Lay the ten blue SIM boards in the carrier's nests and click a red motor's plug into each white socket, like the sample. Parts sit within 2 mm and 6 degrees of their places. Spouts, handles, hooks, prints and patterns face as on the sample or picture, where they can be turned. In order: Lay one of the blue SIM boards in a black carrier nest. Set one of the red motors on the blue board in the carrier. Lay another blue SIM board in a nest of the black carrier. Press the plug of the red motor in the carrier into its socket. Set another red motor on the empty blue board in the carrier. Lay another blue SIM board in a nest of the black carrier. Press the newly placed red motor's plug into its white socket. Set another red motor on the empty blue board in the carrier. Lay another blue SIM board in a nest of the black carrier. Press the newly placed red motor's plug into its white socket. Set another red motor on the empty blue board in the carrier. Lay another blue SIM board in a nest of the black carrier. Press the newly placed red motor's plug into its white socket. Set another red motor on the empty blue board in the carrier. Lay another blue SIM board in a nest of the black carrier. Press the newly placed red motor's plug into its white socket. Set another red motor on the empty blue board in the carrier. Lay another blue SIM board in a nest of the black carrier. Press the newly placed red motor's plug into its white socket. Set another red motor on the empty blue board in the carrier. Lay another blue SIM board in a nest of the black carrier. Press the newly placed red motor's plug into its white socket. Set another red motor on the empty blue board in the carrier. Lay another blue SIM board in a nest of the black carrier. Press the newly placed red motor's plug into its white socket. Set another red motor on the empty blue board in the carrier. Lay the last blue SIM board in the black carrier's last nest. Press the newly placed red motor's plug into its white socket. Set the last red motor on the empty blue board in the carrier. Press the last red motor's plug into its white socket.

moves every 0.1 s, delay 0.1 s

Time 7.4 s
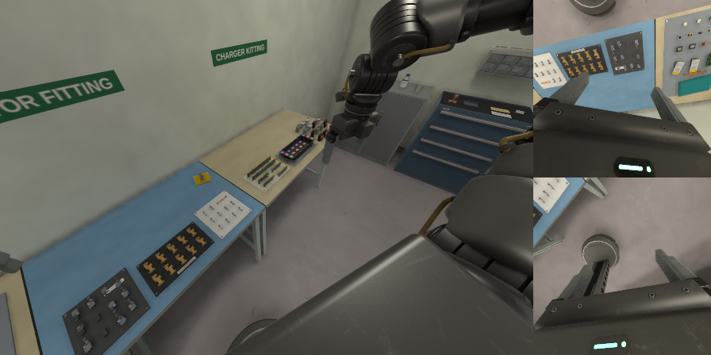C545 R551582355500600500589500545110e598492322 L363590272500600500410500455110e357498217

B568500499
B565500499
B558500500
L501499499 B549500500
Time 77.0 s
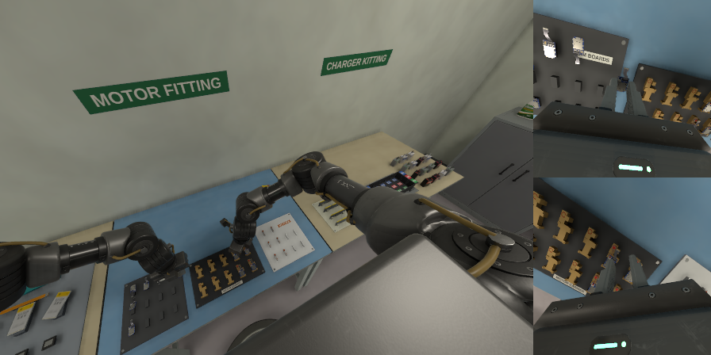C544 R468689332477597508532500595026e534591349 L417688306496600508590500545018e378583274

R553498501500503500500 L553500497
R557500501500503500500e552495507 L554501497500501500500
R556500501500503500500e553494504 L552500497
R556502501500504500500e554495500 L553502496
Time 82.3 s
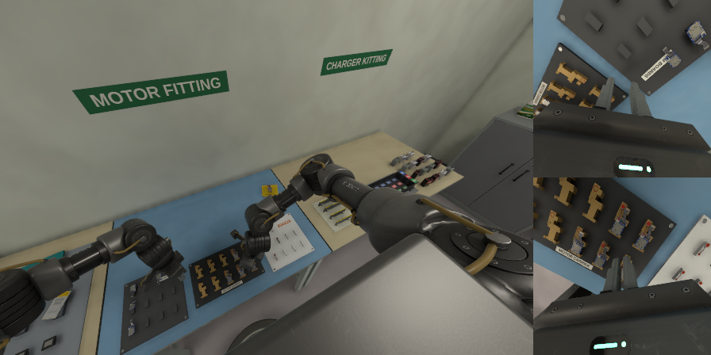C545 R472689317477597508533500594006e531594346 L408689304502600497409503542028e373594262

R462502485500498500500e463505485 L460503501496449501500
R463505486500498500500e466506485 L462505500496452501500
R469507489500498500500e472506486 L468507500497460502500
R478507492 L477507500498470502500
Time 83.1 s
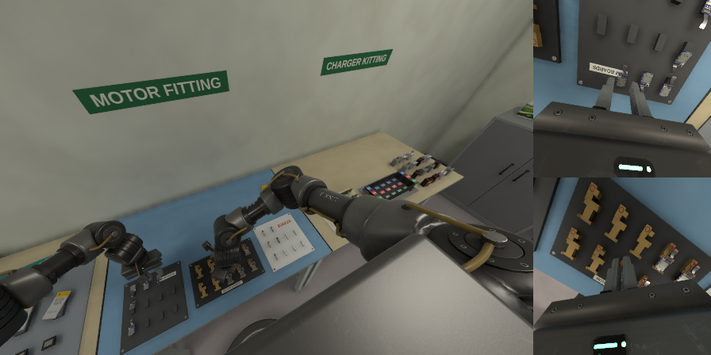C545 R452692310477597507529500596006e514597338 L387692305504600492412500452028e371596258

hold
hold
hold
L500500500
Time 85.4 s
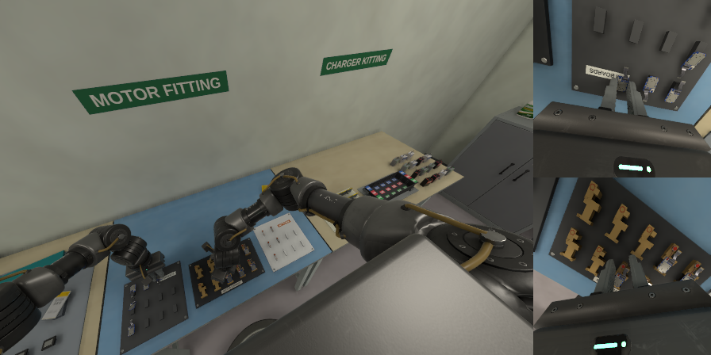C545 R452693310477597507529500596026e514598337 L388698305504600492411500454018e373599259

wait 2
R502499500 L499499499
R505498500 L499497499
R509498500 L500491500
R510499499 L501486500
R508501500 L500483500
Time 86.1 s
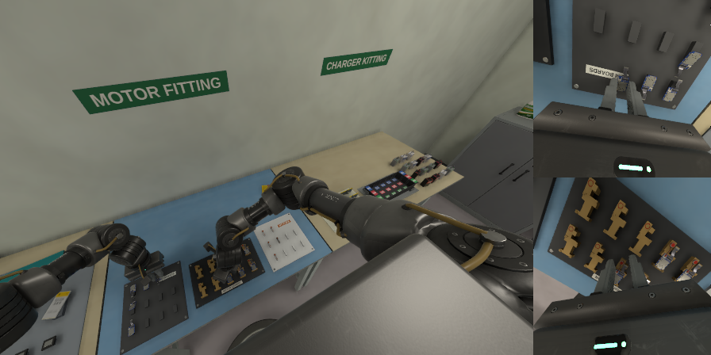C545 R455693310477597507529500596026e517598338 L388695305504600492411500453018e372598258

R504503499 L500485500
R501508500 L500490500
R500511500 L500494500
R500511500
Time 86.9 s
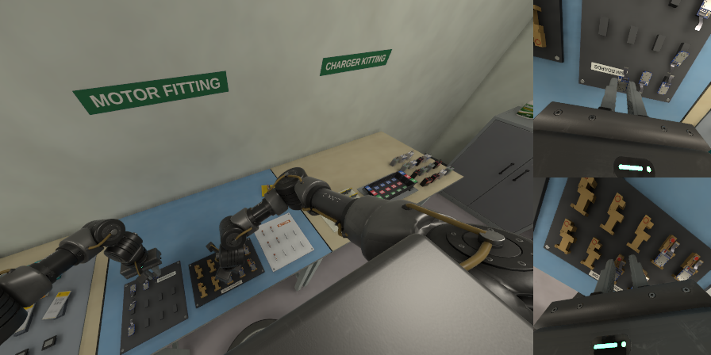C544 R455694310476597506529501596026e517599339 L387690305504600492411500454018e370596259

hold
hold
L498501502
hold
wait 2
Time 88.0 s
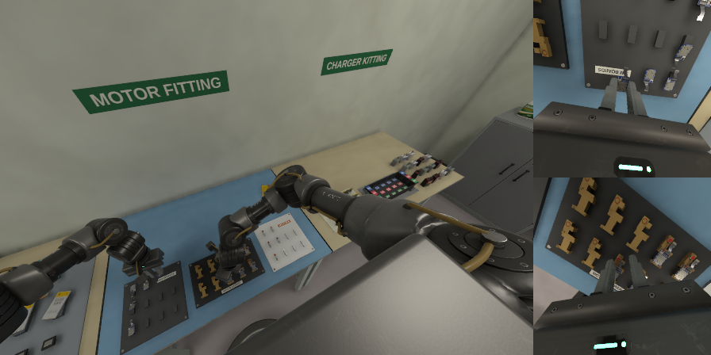C545 R457691310477597507530500595026e518596340 L392689306504600493403502475018e372595259

R522493516500501500500 L535498508504548499500e511493517
R527496521500502500500 L537500509503552499500
R531499523500502500500 L536500509503552499500
R533500524500502500500 L536500508503551500500
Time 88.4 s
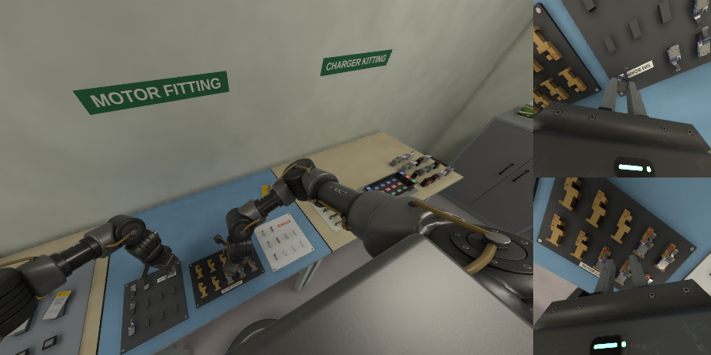C545 R465689317477597508532500595026e529594345 L405689310502600497408503540018e376593267

R533499523500502500500e536491513 L537500508503552500500
R533499523500502500500e535491511 L537500508503552501500
R533500524500502500500e536491509 L536500508503552501500
R533501524500502500500e537492507 L535500508502551502500
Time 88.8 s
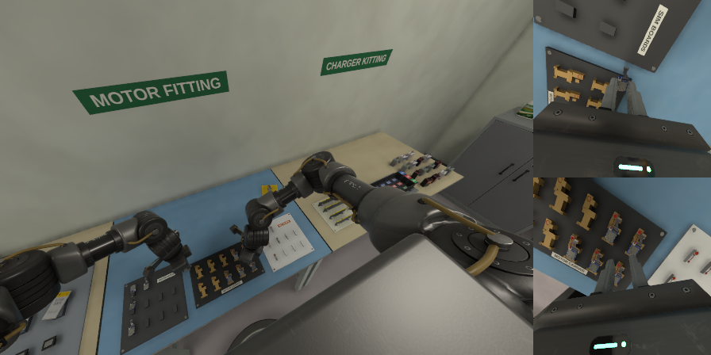C545 R478688326477597508534500594026e543590350 L420689313500600500457500591018e384591275

R532500524500502500500 L536500509502551502500
R533500523500502500500 L537500508502552503500
R532500523500502500500 L536499508502552503500e530488522
R532502523500502500500 L536501507501552503500e533488522
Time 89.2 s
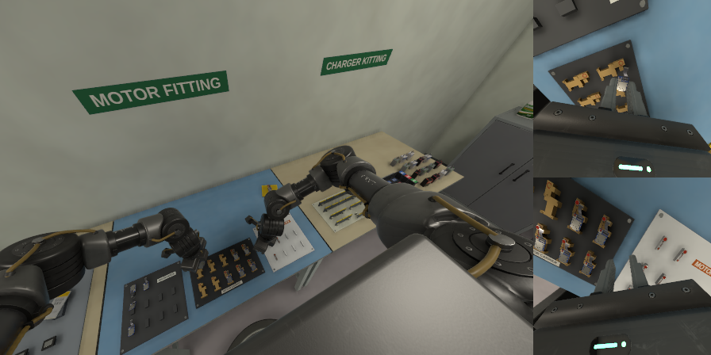C545 R491688336478597509537500593026e558587351 L434689316498600504527497596018e395587283

R532504524500503500500 L535504508501550504500
R528507521 L531507507501544504500
R522508516 L525507506501536503500
R515507510500501500500 L515506504500524502500
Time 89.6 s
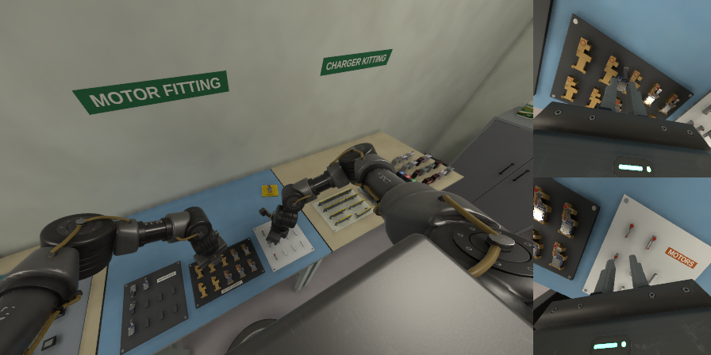C545 R503690345478597509539500592026e569586351 L447690319496600507580499560018e408585290

R508504506 L509505502500514501500
R503502503
Re498498501
hold
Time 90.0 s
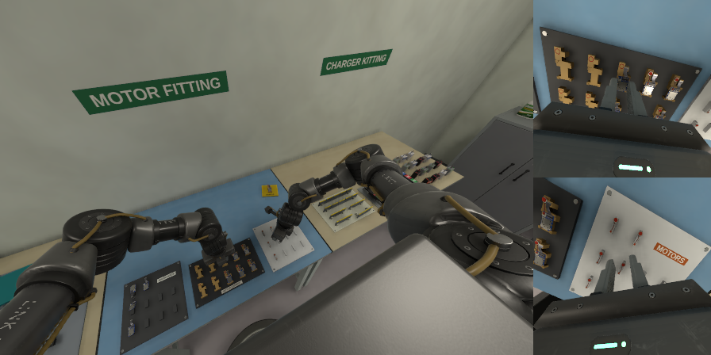C545 R506692347478597509540500592026e571586350 L451692320496600508590500544018e411585291

hold
R500500499
hold
hold
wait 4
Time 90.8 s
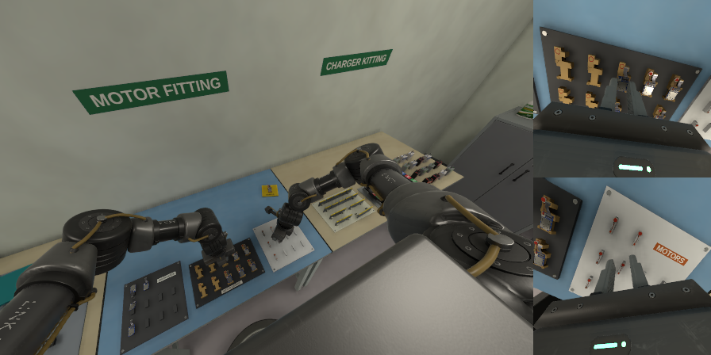C545 R506692347478597510540500592026e571586350 L451692320496600508589500545018e411585291

L501500499
hold
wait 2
R500503499500501500490 L501502499500502500500
R500506499500502500500 L501505498
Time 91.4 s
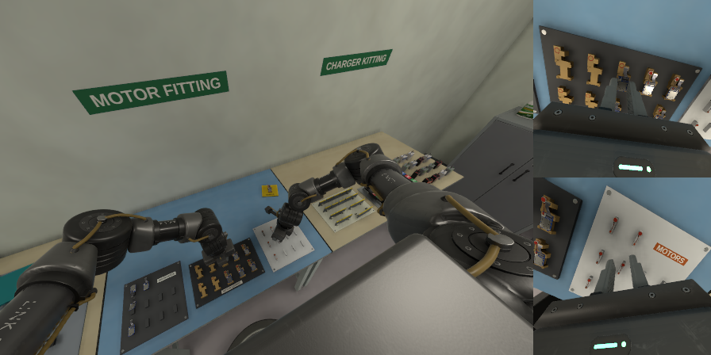C545 R506692347478597510540500592026e570586350 L451692320496600508590500545018e411586291

R500507499 L501507498500502500500
R500506500 L500506499
L500505500
R500502500
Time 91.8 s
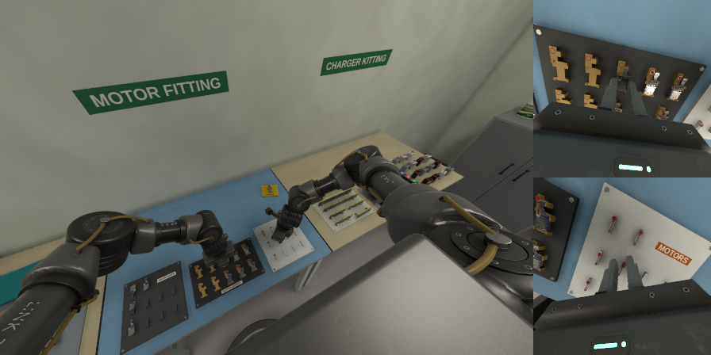C545 R506695347478597510542500591016e570588350 L451695319496600508591500542018e412587290

hold
hold
hold
R500500500500500500491 L500500499500500500510
hold
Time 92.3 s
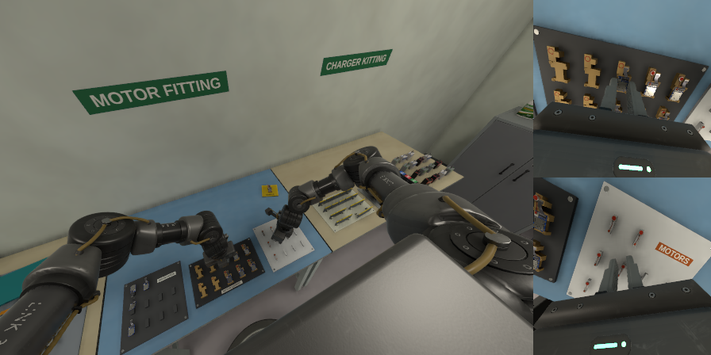C545 R506695347478597510542500591016e570588350 L451695319496600508591500542018e412587290

hold
R500500500500500500497
hold
hold
R500499499500500500507 L500498500
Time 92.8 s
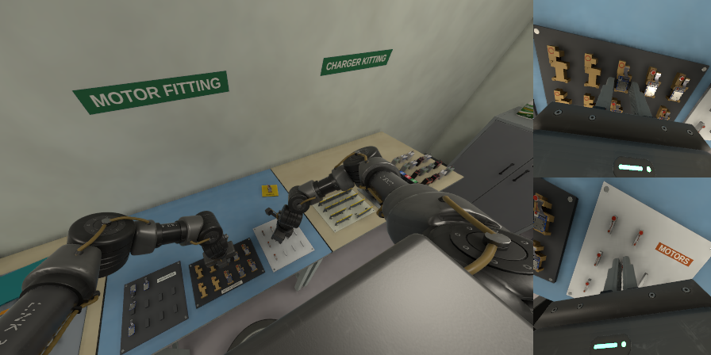C545 R506695347478597510542500591005e570588350 L451695319496600508591500542028e412587290

L500493500
R500496500 L496489499
R500492500 L490487498501500500500
R496489499 L481488495502500501500
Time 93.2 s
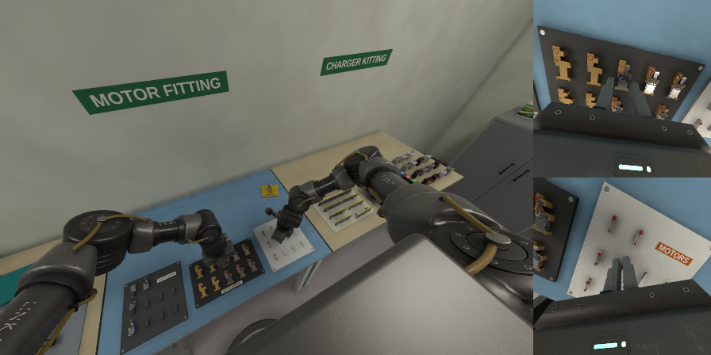C545 R506694347478597510542500591006e570587350 L450692319496600508591500542028e409585290

R490488497500499500500 L470491491503499501500
R480490494 L460494487503499501500e464489490
R469492490500498500500 L451497485503499502500
R459495486500498499500e460503504 L448498484504500502500
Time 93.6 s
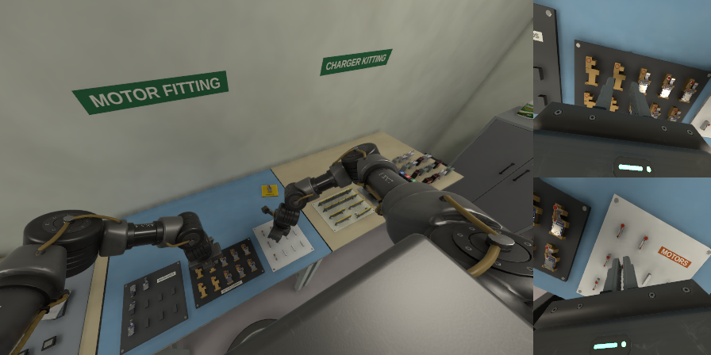C545 R499690345478597509540500591006e565586351 L435688314494599512590500543028e396580287

R452496484500497499500e451504502 L446500484504500502500e453498473
R448498483500497500500e447505499 L447500484504500502500e452502467
R446499482500496500500e447507495 L446501483504499502500e455501466
R446500482500496500500e447507492 L446500484505499502500e458497465
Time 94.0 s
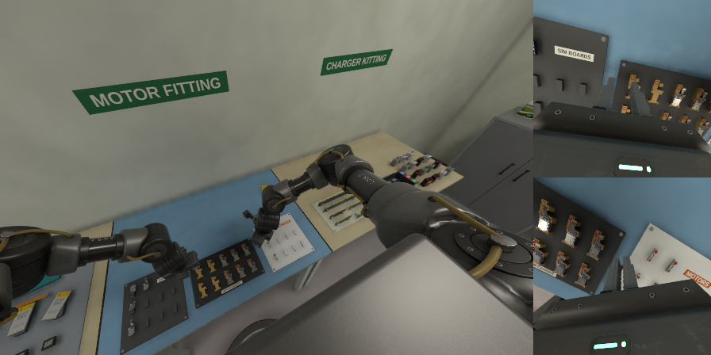C545 R480689338478597508536500593006e545588351 L414689308491598518590500544028e377580275

R446500482500497500500e447506489 L447499484505499502500e459500459
R446501482500497501500e448506486 L447501484504500502500e461501456
R446502482500497500500 L446503484504500502500
R450505483500497500500 L451506485504500502500
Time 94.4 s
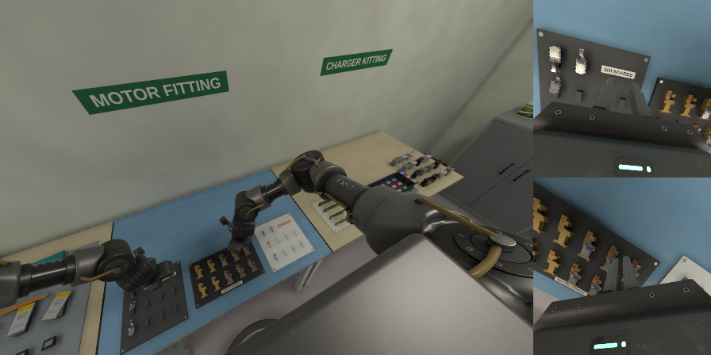C545 R458689331477597507532501595006e524591346 L393689302489597524590500544028e362579258

R458507486501497500500 L459507487504499502500e478506462
R470507490 L470507490e485508470
R482505494 L481505494502500501500
R491503498 L491503498
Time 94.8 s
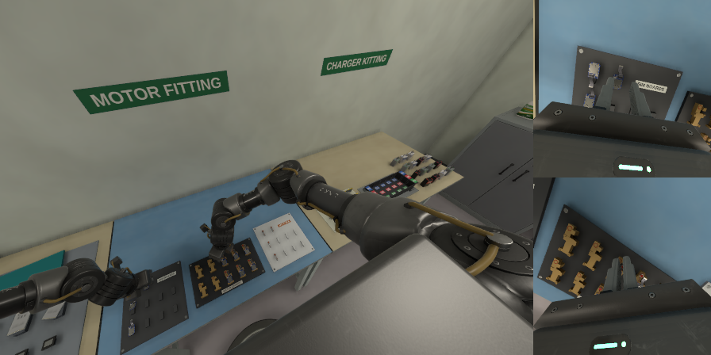C544 R445692327478597507530500596006e512593339 L380692298487595527589500545028e356581247

hold
R500500500
hold
hold
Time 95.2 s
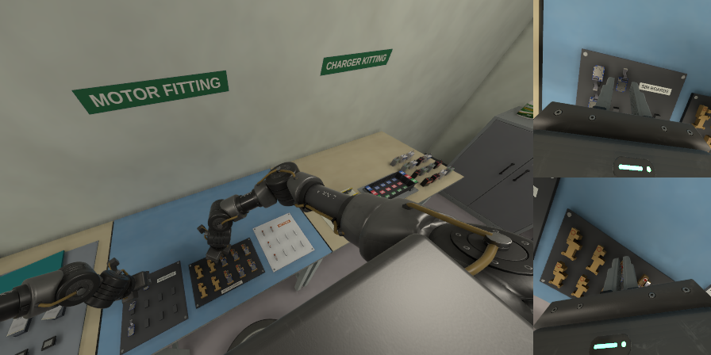C545 R444692326477597507530500596006e511594338 L379692297487595528590500544028e355581246

hold
hold
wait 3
R500501500 L501503500
R500502500500502500500 L501506500
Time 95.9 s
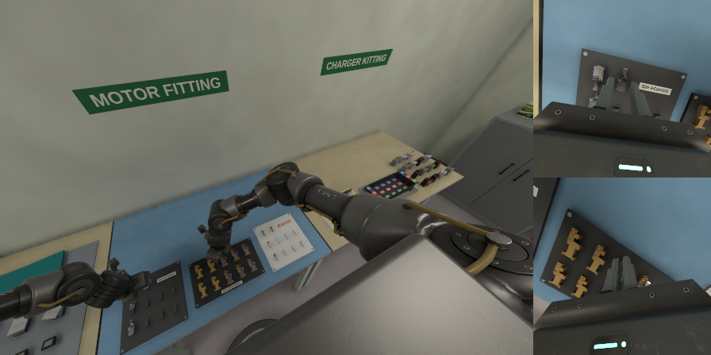C545 R444692326477597507530500596006e511594338 L379692297487595528590500544028e355581246

L501508500
R500502500 L500507500
R500502500 L500505499
R500502499 L500503500
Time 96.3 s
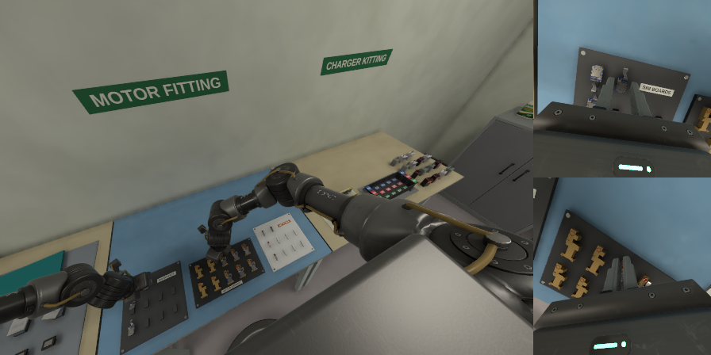C545 R444693326477597508531500595006e511594338 L379695297487595528590500544028e356583246

R500501499
hold
hold
L500500500500500500488
hold
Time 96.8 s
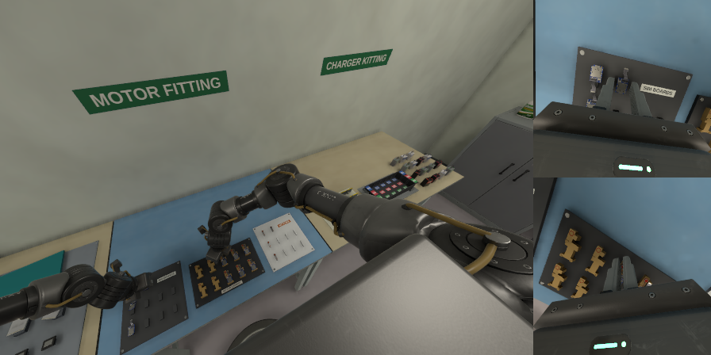C545 R444693326477597508531500595006e511595337 L379695298487595528590500544028e356584246

hold
hold
hold
R500498500 L501498500
R500495500 L501497500
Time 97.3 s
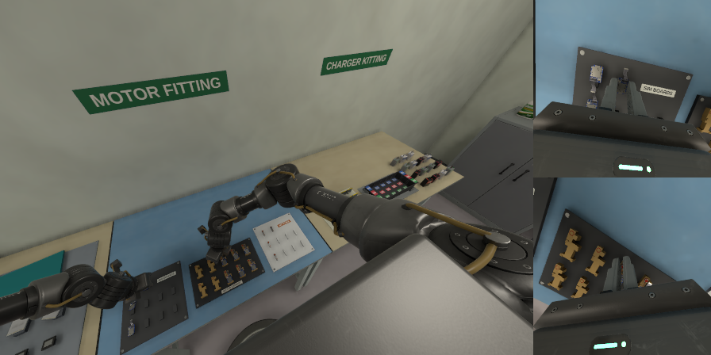C545 R444693326477597508531500595006e511595338 L379695297487595528590500544018e356584246

L500493500
L500490500
R501500500500499500500 L500488500
L500490499
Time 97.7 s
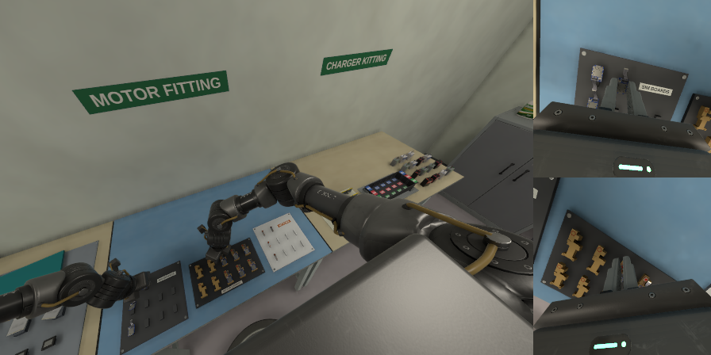C545 R444692326477597507531500595006e511594338 L379692298487595528590500544018e355581246

L500493500
L500496500
L500498500
hold
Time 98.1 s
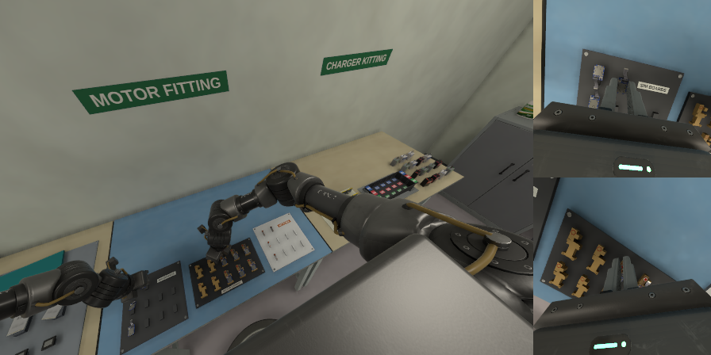C545 R444692326477597507530500595006e511594338 L379690297487595528590500544018e355580245

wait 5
R500501500500501500500
R499501500
R499502500500501500500
R500502500
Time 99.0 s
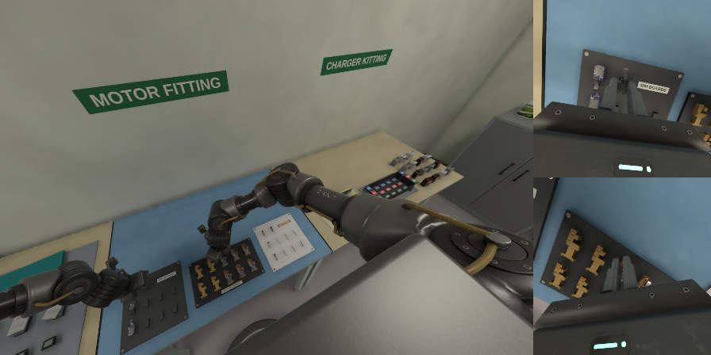C545 R444692326477597508531500595006e511594338 L379690297487595528590500544018e355580246

hold
R500502500
hold
hold
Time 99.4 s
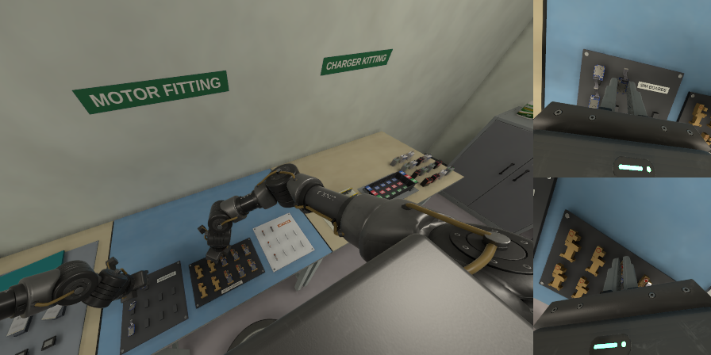C545 R444693326478597507532500595006e511595337 L379690297487595528590500544018e355580246

hold
hold
R501500500500500500520
hold
hold
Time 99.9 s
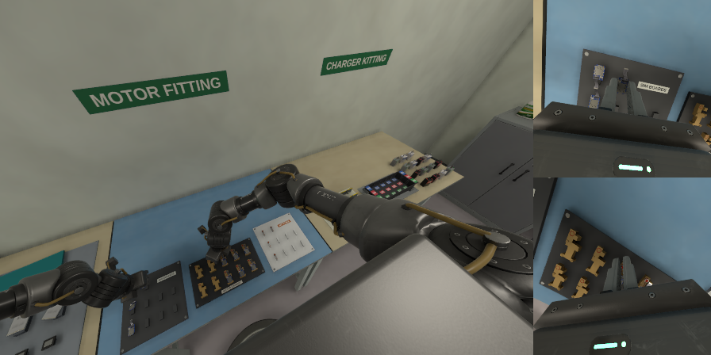C545 R444693326477597507532500595006e511595338 L379690297487595528590500544018e355580246

hold
R500500500
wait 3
R503500498
R506499497
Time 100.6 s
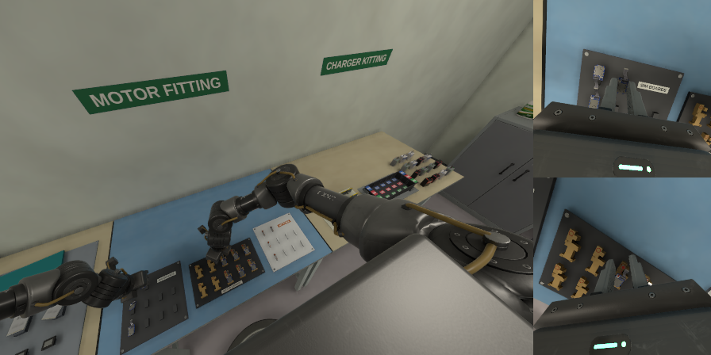C545 R444693326478597508532500595026e511595338 L379690297487595528590500544018e355580246

R508499497e506497504
R507499498
R505500498
hold
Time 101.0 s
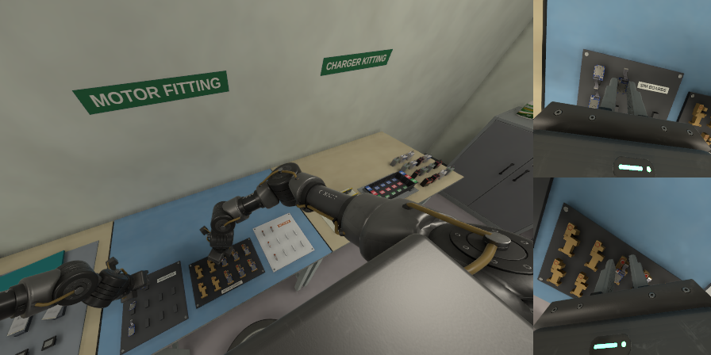C545 R446693325477597508532500595026e513595339 L379690297487595528590500544018e355580246

R499500499
R497500499
R497500498
hold
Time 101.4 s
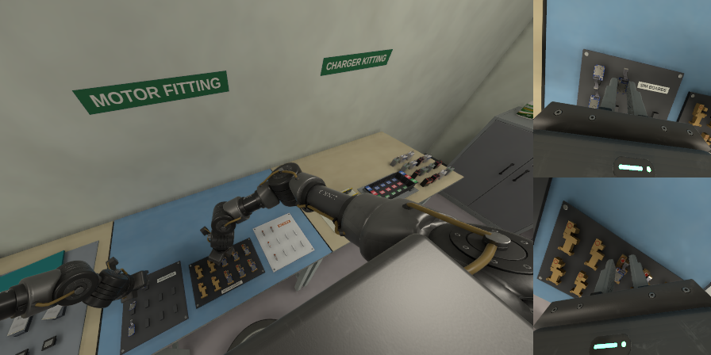C545 R446693324477597508532500595026e512595338 L379690297487595528590500544018e355580246

hold
hold
R499500499
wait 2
R499499499
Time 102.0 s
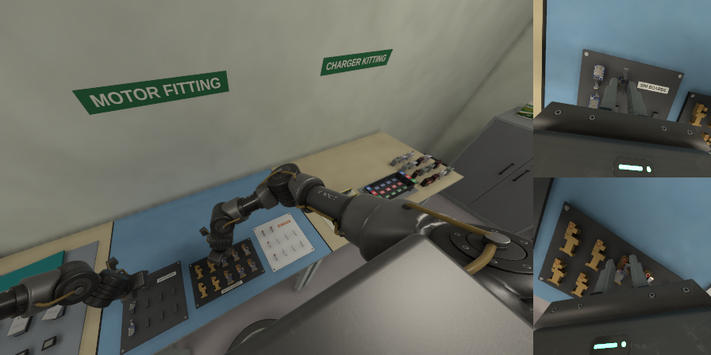C545 R446693324478597508532500595026e512595338 L379690297487595528590500544018e355580245

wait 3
R500499500
R500498502
R500495502
R501493502500501501500
R502493499501507501500
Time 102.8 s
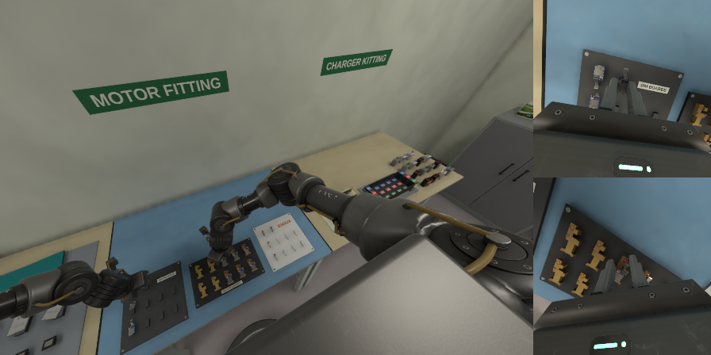C545 R446692325477597508532500595026e513594339 L379690297487595528590500544018e355580246

R504495497502515501500
R506498494503527501500e498509494
R507499492503536503500
R508500491505541505500
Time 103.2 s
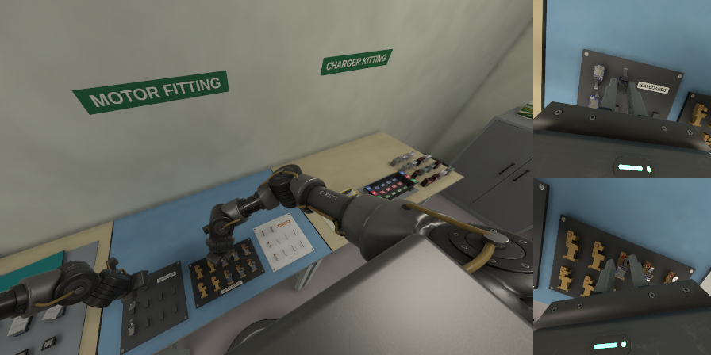C545 R448690323479596518560498580026e513597337 L379690297487595528590500544018e355580245

R508500491505541507500e503533479
R507502493505533507500e507535478
R506503495503523505500e509530480
R503505498502512503500e507520486
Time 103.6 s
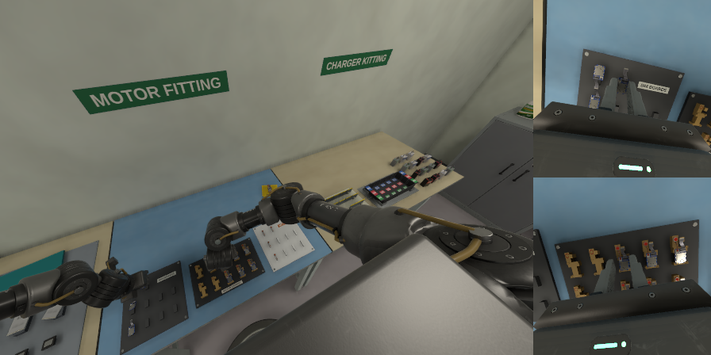C545 R451691320483593532589501545026e515610329 L379690297487595528590500544018e355580246

R501507500e506512492
R500509501e505509495
R500508500e505508495
R501506499e505507495
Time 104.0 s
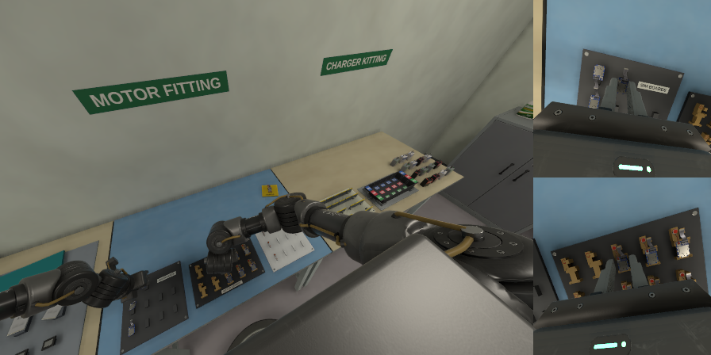C545 R451694320483593534591502541026e517614326 L379690297487595528590500544018e355580246

R501503500e504506496
hold
R500501500
hold
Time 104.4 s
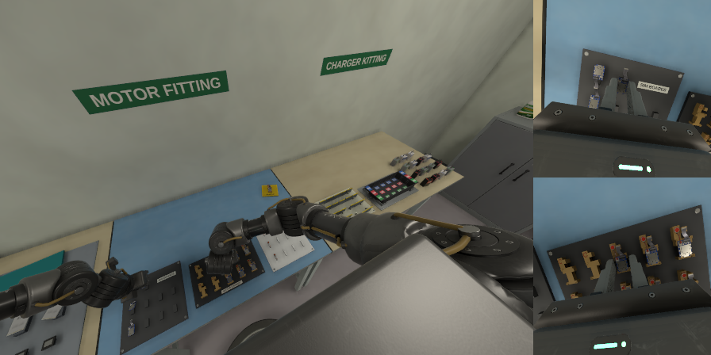C545 R451695320483593533591502541026e518615326 L379690297487595528590500544018e355580246

hold
hold
R500500500500500500490
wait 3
R500500500500500500496
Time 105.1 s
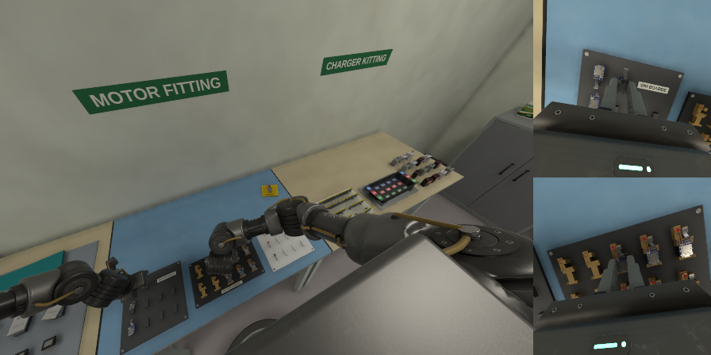C545 R451695320483593533591502541018e518615326 L379690297487595528590500544018e355580246

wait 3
R500499500
R500498500e503503497
R500497500e504505496
R500495500e504506496
R500494500e503505496
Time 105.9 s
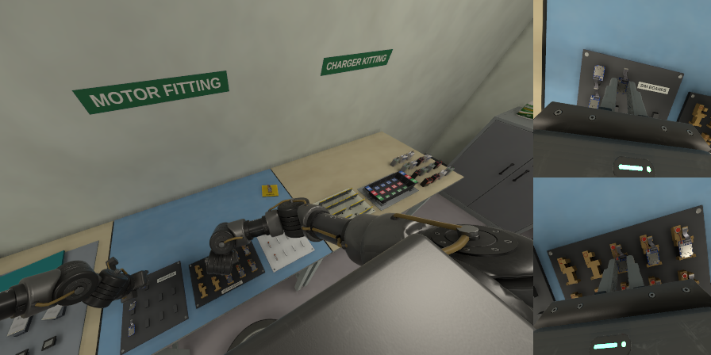C545 R451695320483593533591502541018e520617324 L379690297487595528590500544018e355580245

R500493500e503505496
Re502504497
hold
hold
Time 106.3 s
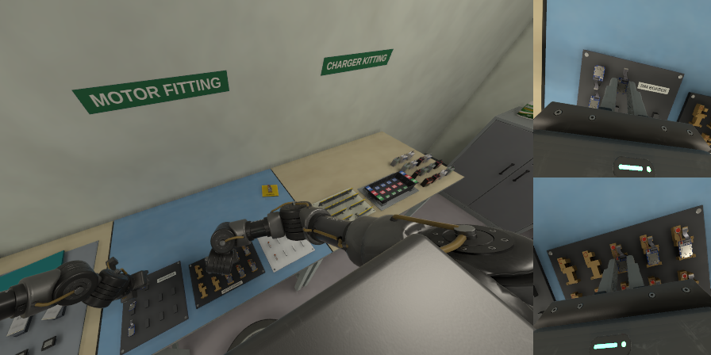C545 R451695320484593533591502541018e521619323 L379690297487595528590500544018e355580245

hold
hold
hold
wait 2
R501495500501499500500
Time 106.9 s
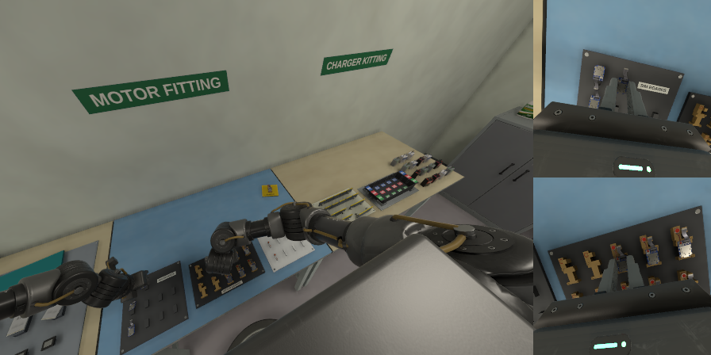C545 R451694320483593533591502541018e521619323 L379690297487595528590500544018e355580245

R501496500501497500500
R501497500501496500500
R501497500501496500500
R501497500500496500500
